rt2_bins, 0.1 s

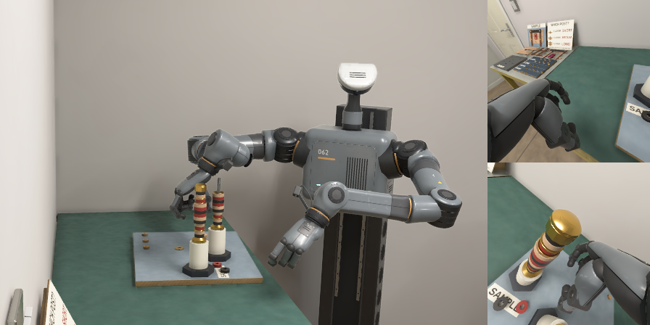R 607 -294 156, -8 9 -99, 61 -78 -12, 22, tips 17 19 107, 26 73 109, 6 43 75, -13 40 67. L 670 -1 91, -8 -42 -90, -100 5 7, 23, tips 17 -19 108, 26 -73 109, 6 -44 75, -13 -40 66. Camera 2174 550 648, -90 -40 -18, -41 91 4

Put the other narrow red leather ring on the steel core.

0 125 136 125 121 129 114 194 128 128 128 128 128 128 128 128 128 128 128 128 128 128 128 128 128 128 194 128 128 128 128 128 128 128 128 128 128 128 128
